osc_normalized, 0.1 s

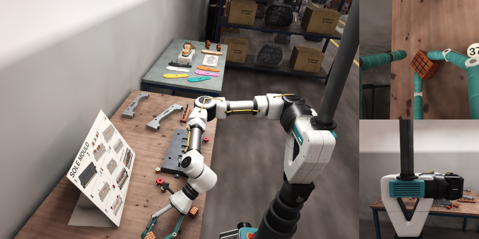R 614 292 36, 61 47 -64, -50 -39 -77, 38, tips 0 -31 200, 21 10 201, -20 9 201. Base. Camera 527 826 900, 2 -84 -55, -100 -6 7

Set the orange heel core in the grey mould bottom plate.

[-0.002, 0.000, 0.026, 0.000, 0.000, 0.000, 0.73, 0.000, 0.000, 0.000, 0.000, 0.000, 0.000, 0.000, 0.000, 0.000, 0.000, 0.000, 0.000]
